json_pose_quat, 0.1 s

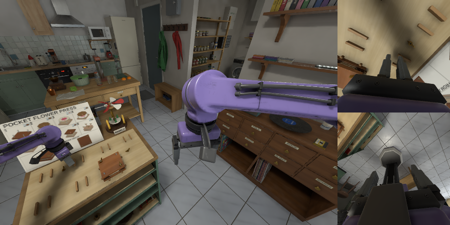R 340 -114 1227, 0 0 -100, 0 -100 0, 94. L 587 482 941, -1 0 -100, 67 74 0, 19. Camera 138 -12 1537, 81 -11 -57, -14 -99 0
{"right": {"position": [0.340, -0.114, 1.227], "rotation": [0.000, -1.000, 0.000, -0.001], "gripper": 0.094}, "left": {"position": [0.587, 0.482, 0.941], "rotation": [0.003, -0.358, -0.934, 0.000], "gripper": 0.019}}

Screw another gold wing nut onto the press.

{"right": {"rotation": [0.000, -1.000, 0.000, 0.000]}, "left": {"position": [0.587, 0.514, 0.928], "rotation": [0.003, -0.100, -0.995, 0.001]}}
